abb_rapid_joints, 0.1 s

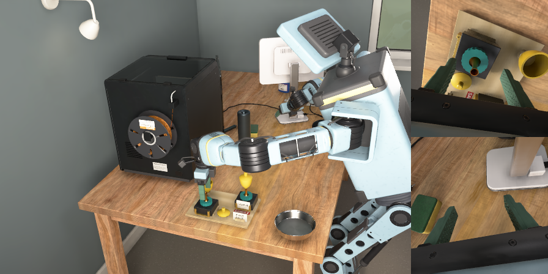R joints 65 72 -64 130 18 -97 -73, 444 -444 110, 48 -58 -66, -77 -64 0, 76. L joints 116 46 -106 83 -88 73 -136, 569 323 96, 1 0 -100, 14 -99 0, 72. Torso joints 415. Base. Camera -60 1604 1082, 38 -80 -46, -91 -40 -7
T_ROB_R: MoveAbsJ [65.2,71.8,-64.2,129.5,17.7,-96.6,-73.1], vmax, fine, tool0;
T_ROB_R: g_MoveTo 75.9;
T_ROB_L: MoveAbsJ [115.9,46.5,-106.4,83.1,-88.2,73.2,-135.5], vmax, fine, tool0;
T_ROB_L: g_MoveTo 72.1;
Set_torso [414.6];
Set_base [0.0,0.0,0.0];

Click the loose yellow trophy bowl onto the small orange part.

T_ROB_R: MoveAbsJ [65.4,71.9,-64.0,129.7,17.9,-96.7,-73.2], vmax, fine, tool0;
T_ROB_L: MoveAbsJ [119.5,41.3,-107.2,81.4,-85.4,75.2,-124.2], vmax, fine, tool0;
Set_torso [412.9];
Set_base [0.0,0.1,0.0];
